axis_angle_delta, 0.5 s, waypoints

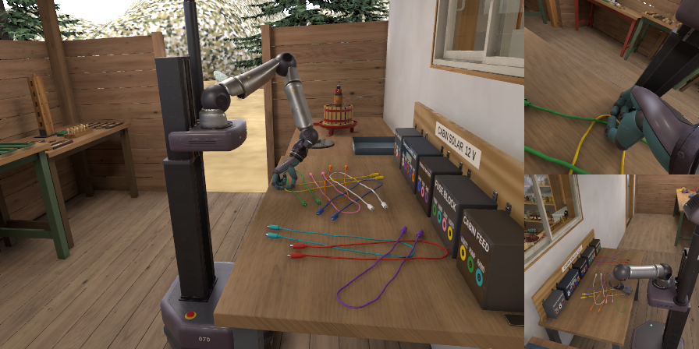R 333 -94 793, 9 -33 -94, -97 -25 0, 0, tips 18 39 102, 19 55 104, 6 43 70, -10 40 63, -21 39 57. Base. Camera 475 -1415 1309, -16 93 -32, 99 15 -5

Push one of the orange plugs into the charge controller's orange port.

position: -5.3 -4.4 1.2; rotation: 0.00 0.00 1.00 6.4; thumb: 0.0 0.2 0.2; index: 0.0 -0.1 0.2; middle: 0.0 0.0 -0.6; ring: 0.0 0.0 -0.5; little: 0.0 0.1 -0.4
base: 0.0 0.0 0.0
